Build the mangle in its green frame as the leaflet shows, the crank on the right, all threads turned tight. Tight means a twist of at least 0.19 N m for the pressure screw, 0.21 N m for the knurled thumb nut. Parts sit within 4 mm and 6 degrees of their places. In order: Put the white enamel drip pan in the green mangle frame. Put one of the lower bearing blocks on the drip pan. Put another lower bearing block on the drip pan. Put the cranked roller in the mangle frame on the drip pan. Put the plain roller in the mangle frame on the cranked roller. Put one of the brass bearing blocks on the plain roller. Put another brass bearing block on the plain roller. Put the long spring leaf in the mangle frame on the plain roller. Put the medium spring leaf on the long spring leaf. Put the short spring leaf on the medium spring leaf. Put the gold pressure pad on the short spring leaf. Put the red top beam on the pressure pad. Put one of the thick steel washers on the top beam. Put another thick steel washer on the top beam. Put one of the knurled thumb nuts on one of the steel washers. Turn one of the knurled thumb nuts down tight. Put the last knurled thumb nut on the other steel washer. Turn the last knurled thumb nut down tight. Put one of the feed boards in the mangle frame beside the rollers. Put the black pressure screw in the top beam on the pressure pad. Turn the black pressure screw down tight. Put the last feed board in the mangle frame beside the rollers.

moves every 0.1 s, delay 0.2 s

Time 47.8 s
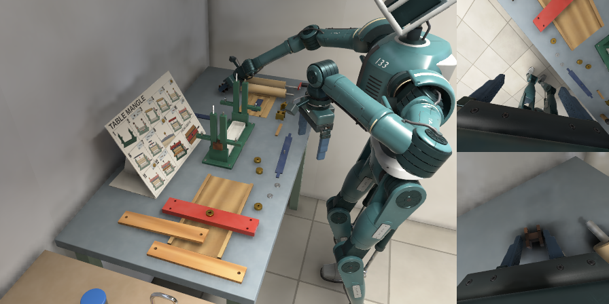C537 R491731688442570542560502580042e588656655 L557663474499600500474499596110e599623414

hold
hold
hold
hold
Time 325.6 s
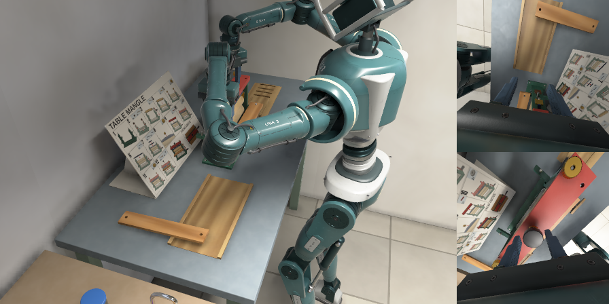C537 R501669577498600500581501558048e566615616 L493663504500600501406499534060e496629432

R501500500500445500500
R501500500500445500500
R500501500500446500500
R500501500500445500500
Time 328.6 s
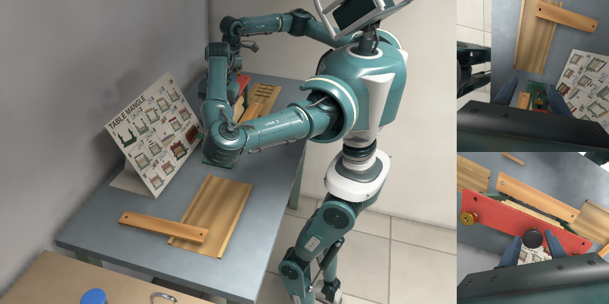C537 R501670577497600500530500405048e565627619 L493663504500600501406499534060e496629432

hold
hold
R500500499500514500500
R500500499500536499500e501493499
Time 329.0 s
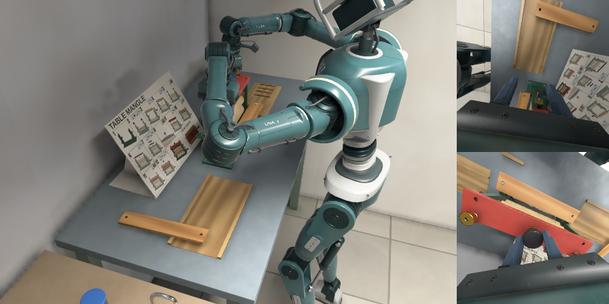C537 R501670577497600500530501405038e565627619 L493663504500600501406499534060e496629432

R500500499500551499500
R500500499500555499500
R500500499499555500500
R500500499499555500500
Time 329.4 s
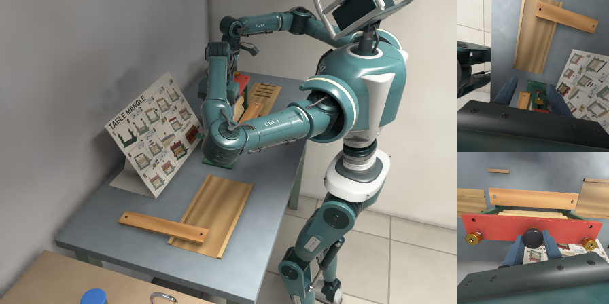C537 R501670577498600500484500401038e565625618 L493663504500600501406499534060e496629432

R500500499499555500500
R500500499499555500500
R500500499499555500500
R500500499499555500500
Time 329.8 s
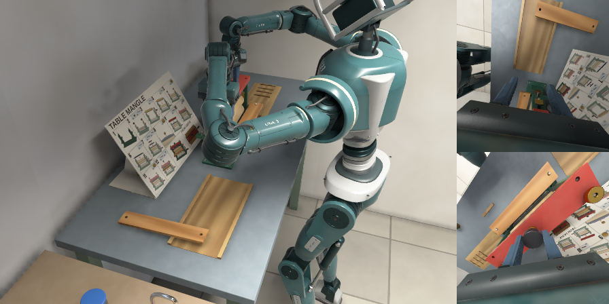C537 R501670577498600500417498444038e565624618 L493663504500600501406499534060e496629432

R500500499499556500500
R500499499499556500500
R500499499499555500500
R500499499499555500500
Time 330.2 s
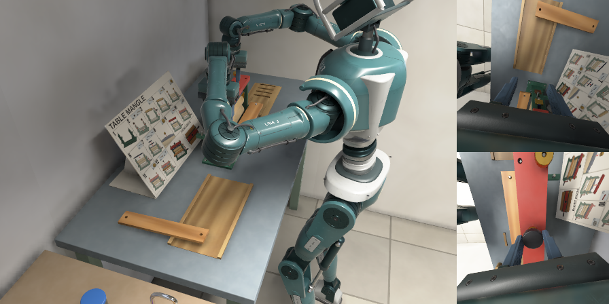C537 R501670577497600500403498524038e566622618 L493663504500600501406499534060e496629432

R500499499499556500500
R500499499499556500500
R500499499499555500500
R500499499499555500500e501491498
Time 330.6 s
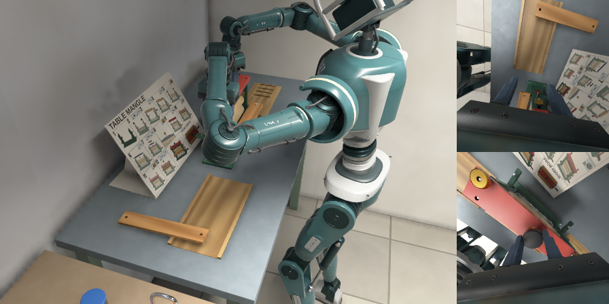C537 R501670577497600500452499588038e566621618 L493663504500600501406499534060e496629432

R500499499498555500500
R500499499498555500500
R500499499499555500500
R500499499499555500500
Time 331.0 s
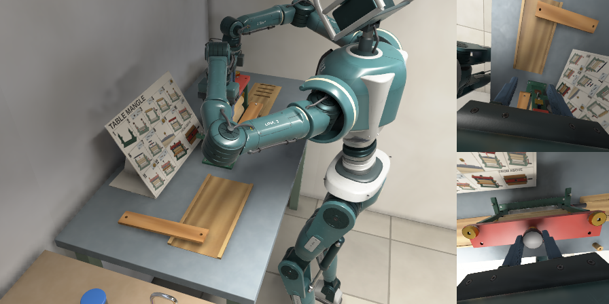C537 R501670577497600500533501595038e567617617 L493663504500600501406499534060e496629432

R500499499498554500500
R500499499498555500500
R500499499499555500500
R500499499500555500500
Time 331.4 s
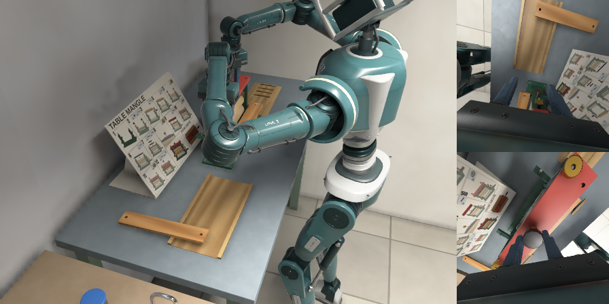C537 R501670577497600500591503540038e567615617 L493663504500600501406499534060e496629432

R500498499499556500500e502488496
R500498499499556500500
R500498499500541500500
R500498499500519500500
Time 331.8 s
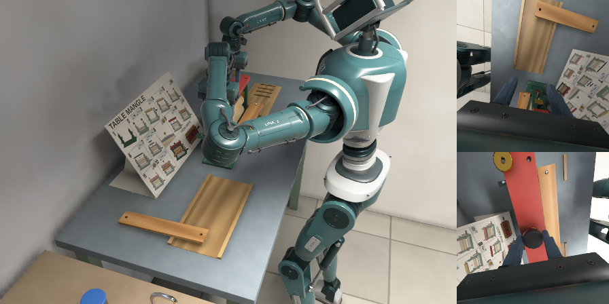C537 R501670577497600500592503460038e567611615 L493663504500600501406499534060e496629432

hold
hold
R500498499500499500510
hold
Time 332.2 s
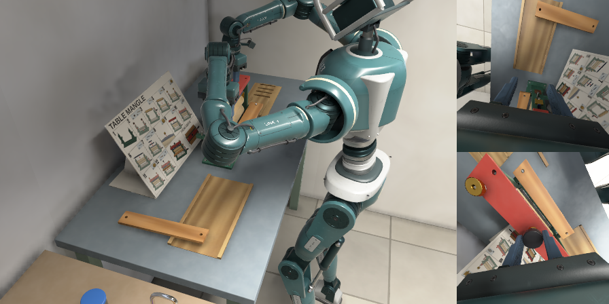C537 R501670577497600500570502429038e568609614 L493663504500600501406499534060e496629432

hold
hold
hold
R500501501
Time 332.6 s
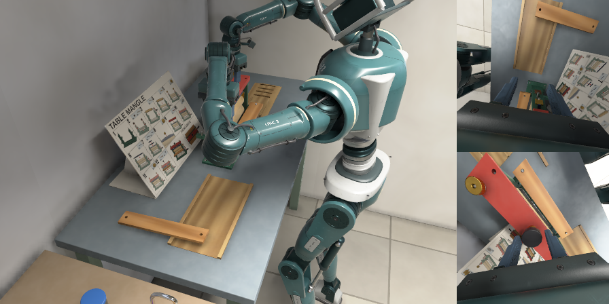C537 R501670577497600500571503430048e568609614 L493663504500600501406499534060e496629432

R500502500500495500500
R500502500500475500500
R500501500500455500500
R500500501500447500500
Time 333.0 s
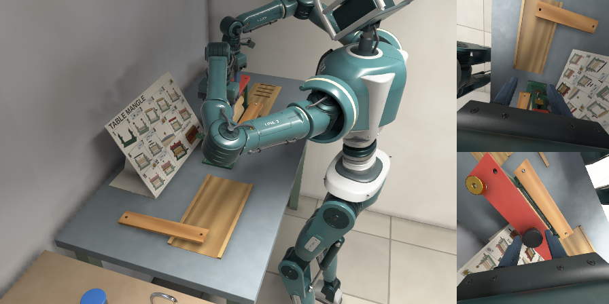C537 R501670577497600500573502432048e568609614 L493663504500600501406499534060e496629432

R500500500501445500500
R500500500501445500500
R500500500501445500500
R500500500501445500500
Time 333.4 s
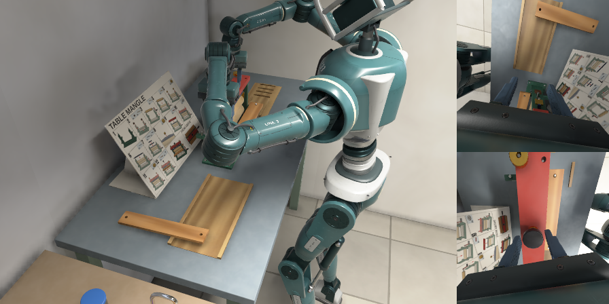C537 R501670577497600500600503498048e567613616 L493663504500600501406499534060e496629432

R500500500501444500500
R500500500500444500500
R500501500500445500500
R500500500501445500500
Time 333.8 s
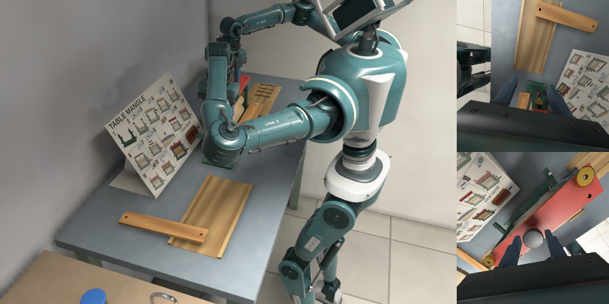C537 R501670577497600501568501573048e566616617 L493663504500600501406499534060e496629432

R500500500501445500500
R500500500501445500500
R500500500501445500500
R500500500500445499500
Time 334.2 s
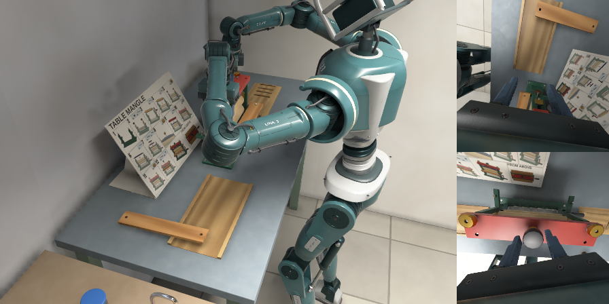C537 R501670577497600501492499600048e566619618 L493663504500600501406499534060e496629432

R500500500500445499500
R500500500500445500500e500502501
R500500500500445500500
R500500500501444500500
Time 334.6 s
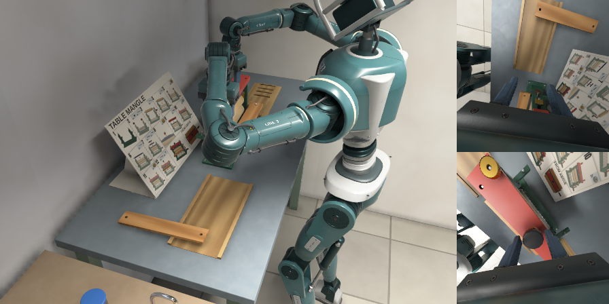C537 R501670577497600501422497562048e566622618 L493663504500600501406499534060e496629432

R500500500501445500500
R500500500500445500500
R500500500500445500500
R500500500501444500500
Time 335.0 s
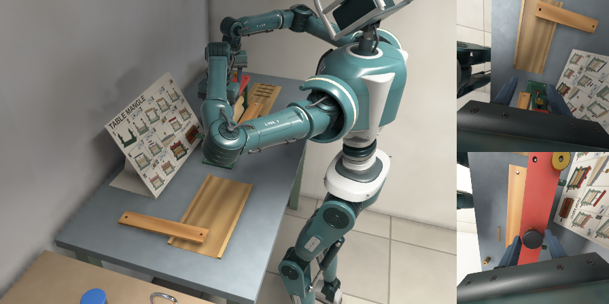C537 R501670577497600501401497484048e565623618 L493663504500600501406499534060e496629432

R500500500501445500500
R500500500500445500500
R500501500500445499500
R500500500501445500500
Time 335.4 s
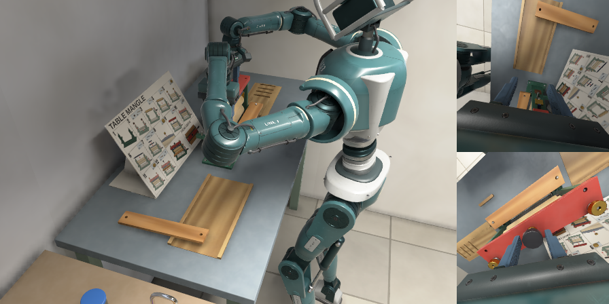C537 R501670577496600500445498416048e565625619 L493663504500600501406499534060e496629432

R500500499501451500500
R500500500501470500500
R500500500500490500500
hold
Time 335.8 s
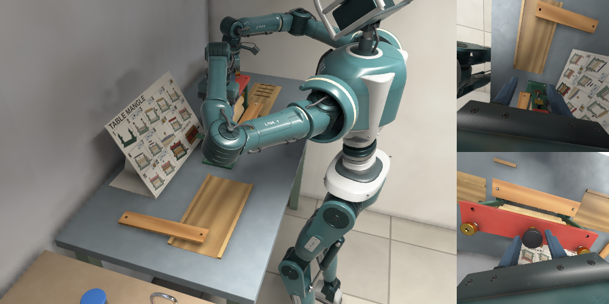C537 R501670577497600500522501402048e565627619 L493663504500600501406499534060e496629432

hold
R500500500500500500478
hold
hold
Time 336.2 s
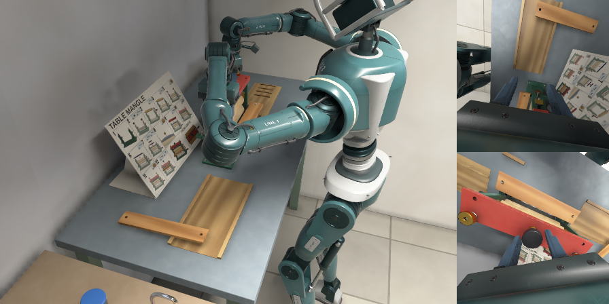C537 R501670577497600500530501405048e565627619 L493663504500600501406499534060e496629432

hold
R500500499500506500500
R500500499500526500500
R500500499499545500500
